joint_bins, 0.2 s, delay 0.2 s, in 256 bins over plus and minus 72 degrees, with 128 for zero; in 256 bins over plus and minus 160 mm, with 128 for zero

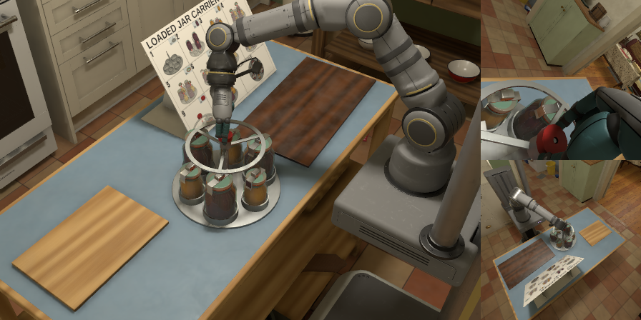R joints 5 37 30 81 19 73 -105, 447 219 971, 0 0 -100, -50 87 0, 17, tips 12 18 104, 14 57 105, 6 37 59. Torso joints 536. Base. Camera -148 986 1816, 42 -59 -69, -81 -59 0

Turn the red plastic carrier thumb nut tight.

122 113 123 146 132 99 162 6 128 128 128 128 128 128 128 128 127 128 128 128 128
